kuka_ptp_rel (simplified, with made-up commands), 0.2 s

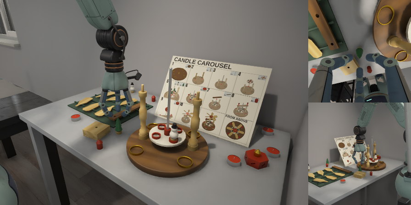R joints 4 28 117 1 29 135, 417 -31 92, 0 0 -100, -77 -64 0, 36, tips 0 -26 147, 23 13 146, -22 13 146. Torso joints 279. Base. Camera -28 -480 399, 76 50 -40, 55 -83 1

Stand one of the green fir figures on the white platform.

PTP_REL {A1 -0.03, A2 0.65, A3 -0.01, A4 0.01, A5 -0.64, A6 0.01}
GRIP(36.2)
